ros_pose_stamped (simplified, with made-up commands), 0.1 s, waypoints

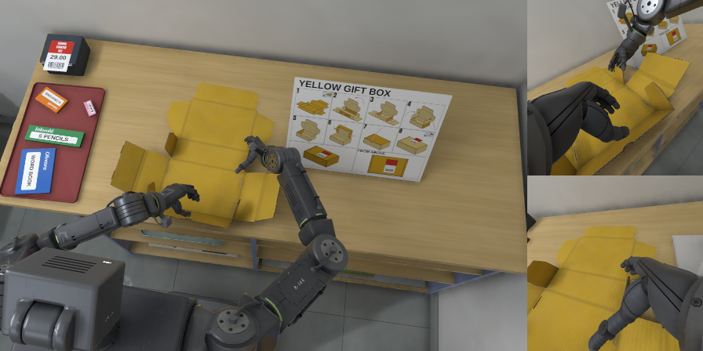R 585 -112 71, -24 71 -66, 93 -3 -38, 81, tips 13 -26 93, 18 105 94, 3 106 95, -10 106 92, -24 101 75. L 400 -11 106, -8 -43 -90, -97 22 -2, 34, tips 13 -16 105, 18 -62 105, 3 -63 105, -10 -63 102, -23 -65 92. Base. Camera 76 -266 1303, 35 6 -93, 18 -98 0
right_pose: {position: {x: 0.5853, y: -0.1117, z: 0.0706}, orientation: {x: -0.702, y: -0.579, z: -0.146, w: 0.388}}
right_gripper: {position: 0.0806}
right_thumb: {thumb_x: 0.0129, thumb_y: -0.0262, thumb_z: 0.0934}
right_index: {index_x: 0.0178, index_y: 0.1049, index_z: 0.0939}
right_middle: {middle_x: 0.0032, middle_y: 0.1057, middle_z: 0.0951}
right_ring: {ring_x: -0.0102, ring_y: 0.1060, ring_z: 0.0915}
right_little: {little_x: -0.0243, little_y: 0.1006, little_z: 0.0753}
left_pose: {position: {x: 0.3998, y: -0.0109, z: 0.1064}, orientation: {x: 0.606, y: -0.764, z: 0.145, w: 0.168}}
left_gripper: {position: 0.0336}
left_thumb: {thumb_x: 0.0129, thumb_y: -0.0163, thumb_z: 0.1047}
left_index: {index_x: 0.0177, index_y: -0.0625, index_z: 0.1053}
left_middle: {middle_x: 0.0030, middle_y: -0.0626, middle_z: 0.1054}
left_ring: {ring_x: -0.0105, ring_y: -0.0633, ring_z: 0.1023}
left_little: {little_x: -0.0231, little_y: -0.0647, little_z: 0.0919}
base: {forward: 0.0000, left: 0.0000, turn_left: 0.000}

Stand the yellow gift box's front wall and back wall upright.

right_pose: {position: {x: 0.5853, y: -0.1117, z: 0.0706}, orientation: {x: -0.702, y: -0.581, z: -0.147, w: 0.385}}
right_thumb: {thumb_x: 0.0128, thumb_y: -0.0264, thumb_z: 0.0932}
right_middle: {middle_x: 0.0031, middle_y: 0.1050, middle_z: 0.0950}
right_ring: {ring_x: -0.0103, ring_y: 0.1059, ring_z: 0.0916}
right_little: {little_x: -0.0246, little_y: 0.1015, little_z: 0.0742}
left_pose: {position: {x: 0.3801, y: -0.0144, z: 0.0864}, orientation: {x: 0.669, y: -0.698, z: 0.178, w: 0.183}}
left_gripper: {position: 0.0341}
left_thumb: {thumb_x: 0.0125, thumb_y: -0.0161, thumb_z: 0.1046}
left_index: {index_x: 0.0177, index_y: -0.0627, index_z: 0.1053}
left_middle: {middle_x: 0.0031, middle_y: -0.0632, middle_z: 0.1051}
left_ring: {ring_x: -0.0105, ring_y: -0.0629, ring_z: 0.1023}
left_little: {little_x: -0.0231, little_y: -0.0645, little_z: 0.0919}
base: {forward: 0.0001, left: 0.0000, turn_left: 0.000}
